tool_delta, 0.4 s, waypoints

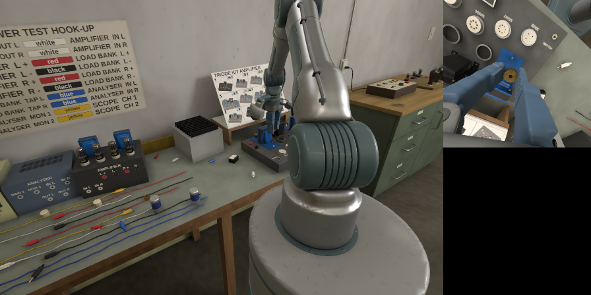R 205 457 960, 0 100 1, -69 1 -72, 23. Base. Camera 589, -3 49 87, 100 7 0

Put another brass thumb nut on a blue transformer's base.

R506497538500500500477 B500500500
